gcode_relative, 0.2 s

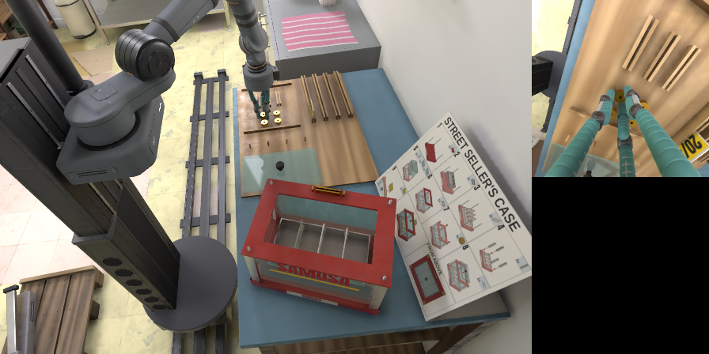R 428 360 24, 0 -1 -100, 35 94 -1, 22. Base. Camera 439 -643 875, -3 63 -77, 99 -9 -10

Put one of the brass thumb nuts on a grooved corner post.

G91 G1 X0.0 Y0.0 Z25.8 A0.0 B0.0 C0.0 S0.2
